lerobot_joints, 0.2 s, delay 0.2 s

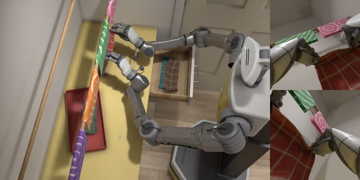R joints 26 39 -33 77 -95 -51 133, 771 -330 985, 97 -21 -11, 11 -1 99, 0, tips 18 46 134, 27 55 136, 6 53 137, -11 52 131. L joints 57 10 -77 59 -77 -67 131, 746 -151 988, 96 -26 -10, -9 5 -99, 0, tips 18 -46 135, 27 -55 136, 9 -54 137, -12 -51 131. Torso joints 700. Base. Camera 349 768 2441, 12 -46 -88, -97 -26 0
{"right_j1.pos": 25.6, "right_j2.pos": 39.2, "right_j3.pos": -32.7, "right_j4.pos": 76.9, "right_j5.pos": -94.6, "right_j6.pos": -50.6, "right_j7.pos": 133.1, "right_grip.pos": 0, "right_thumb_x.pos": 17.8, "right_thumb_y.pos": 46.2, "right_thumb_z.pos": 134.3, "right_index_x.pos": 27.0, "right_index_y.pos": 55.1, "right_index_z.pos": 136.1, "right_middle_x.pos": 6.3, "right_middle_y.pos": 53.1, "right_middle_z.pos": 136.9, "right_ring_x.pos": -11.2, "right_ring_y.pos": 51.7, "right_ring_z.pos": 130.9, "left_j1.pos": 56.8, "left_j2.pos": 9.6, "left_j3.pos": -76.6, "left_j4.pos": 58.8, "left_j5.pos": -76.9, "left_j6.pos": -66.7, "left_j7.pos": 130.5, "left_grip.pos": 0, "left_thumb_x.pos": 17.7, "left_thumb_y.pos": -45.7, "left_thumb_z.pos": 134.6, "left_index_x.pos": 26.9, "left_index_y.pos": -55.0, "left_index_z.pos": 136.0, "left_middle_x.pos": 9.0, "left_middle_y.pos": -54.1, "left_middle_z.pos": 137.1, "left_ring_x.pos": -11.7, "left_ring_y.pos": -51.1, "left_ring_z.pos": 131.1, "t1.pos": 699.6, "forward.pos": 0.0, "left.pos": 0.0, "turn_left.pos": 0.0}

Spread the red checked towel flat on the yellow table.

{"right_j1.pos": 25.0, "right_j2.pos": 39.3, "right_j3.pos": -32.6, "right_j4.pos": 77.7, "right_j5.pos": -94.1, "right_j6.pos": -50.3, "right_j7.pos": 132.4, "right_grip.pos": 0, "right_thumb_x.pos": 20.7, "right_thumb_y.pos": 74.0, "right_thumb_z.pos": 120.5, "right_index_x.pos": 20.3, "right_index_y.pos": 36.5, "right_index_z.pos": 127.7, "right_middle_x.pos": 5.5, "right_middle_y.pos": 42.0, "right_middle_z.pos": 130.7, "right_ring_x.pos": -11.2, "right_ring_y.pos": 52.0, "right_ring_z.pos": 130.9, "left_j1.pos": 56.3, "left_j2.pos": 9.6, "left_j3.pos": -76.3, "left_j4.pos": 59.7, "left_j5.pos": -76.5, "left_j6.pos": -66.4, "left_j7.pos": 129.5, "left_grip.pos": 0, "left_thumb_x.pos": 20.7, "left_thumb_y.pos": -74.7, "left_thumb_z.pos": 121.5, "left_index_x.pos": 20.1, "left_index_y.pos": -35.9, "left_index_z.pos": 127.9, "left_middle_x.pos": 5.8, "left_middle_y.pos": -43.0, "left_middle_z.pos": 130.9, "left_ring_x.pos": -11.7, "left_ring_y.pos": -51.4, "left_ring_z.pos": 131.4, "t1.pos": 699.6, "forward.pos": -0.2, "left.pos": 0.0, "turn_left.pos": 0.0}
